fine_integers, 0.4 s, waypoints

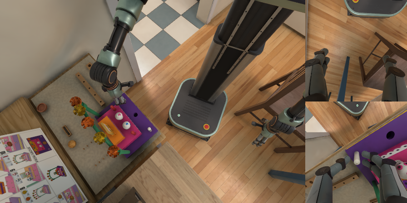R 316 -403 863, 0 0 -100, 81 59 0, 28, tips 0 -23 146, 12 21 147, -12 22 147. L 144 334 625, -4 12 -99, -100 1 4, 126, tips 0 75 145, 12 -74 147, -12 -74 147. Base. Camera 471 -112 1592, -25 -18 -95, -41 91 -7
31637,-40318,86334,-14212,-27994,-3,2764,0,-2290,14582,1152,2150,14691,-1152,2219,14681,14414,33350,62452,-21615,21865,1738,12610,0,7512,14545,1151,-7406,14654,-1152,-7406,14655,0,0,0

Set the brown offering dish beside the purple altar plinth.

31579,-40332,86303,-14091,-28049,-62,4400,0,-3113,14572,1151,3073,14682,-1151,3050,14676,14406,33341,62462,-21613,21862,1721,12610,0,7515,14544,1152,-7410,14652,-1151,-7410,14652,9,-15,-5
